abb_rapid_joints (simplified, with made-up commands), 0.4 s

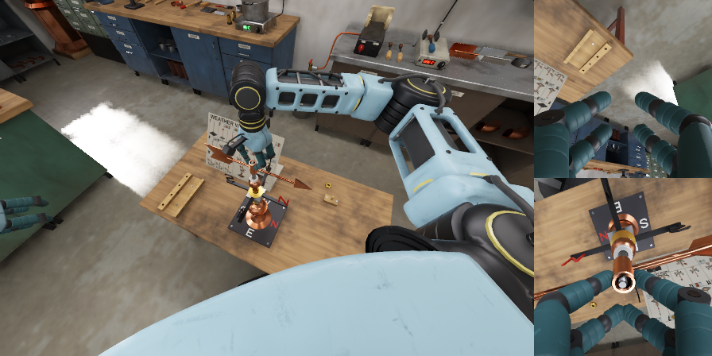R joints 86 37 -83 109 87 -97 43, 434 -105 442, 1 -3 -100, 88 48 -1, 13, tips 18 -14 130, 19 15 131, -19 5 127, -19 -5 127. L joints 103 105 -99 126 78 -67 -66, 434 422 469, 50 0 -87, -1 100 0, 21, tips 19 19 131, 19 -19 131, -19 -19 131, -19 19 131. Torso joints 864. Base. Camera 119 -22 850, 51 -18 -84, -34 -94 0
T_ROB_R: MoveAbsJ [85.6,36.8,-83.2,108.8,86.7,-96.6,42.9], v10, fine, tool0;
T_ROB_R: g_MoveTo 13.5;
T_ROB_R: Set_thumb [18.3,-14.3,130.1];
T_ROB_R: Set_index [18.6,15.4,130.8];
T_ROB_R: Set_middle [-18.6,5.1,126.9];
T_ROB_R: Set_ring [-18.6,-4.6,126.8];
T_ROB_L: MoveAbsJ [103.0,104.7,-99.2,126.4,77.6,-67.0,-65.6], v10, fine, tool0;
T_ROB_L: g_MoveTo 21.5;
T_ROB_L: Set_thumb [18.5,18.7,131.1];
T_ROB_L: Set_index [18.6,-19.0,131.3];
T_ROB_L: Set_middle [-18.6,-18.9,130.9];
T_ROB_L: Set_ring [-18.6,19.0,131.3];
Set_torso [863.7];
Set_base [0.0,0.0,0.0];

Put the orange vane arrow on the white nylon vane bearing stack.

T_ROB_R: MoveAbsJ [83.4,37.0,-84.6,109.0,84.1,-94.4,42.8], v60, fine, tool0;
T_ROB_R: g_MoveTo 0.1;
T_ROB_R: Set_thumb [18.5,11.0,116.9];
T_ROB_R: Set_index [18.6,-25.3,102.8];
T_ROB_R: Set_middle [-18.6,-21.9,107.8];
T_ROB_R: Set_ring [-18.6,22.2,107.8];
T_ROB_L: MoveAbsJ [103.0,104.7,-99.3,126.5,77.6,-67.0,-65.6], v10, fine, tool0;
T_ROB_L: g_MoveTo 21.4;
T_ROB_L: Set_index [18.6,-19.4,131.4];
T_ROB_L: Set_middle [-18.6,-19.6,130.9];
T_ROB_L: Set_ring [-18.6,18.8,131.2];
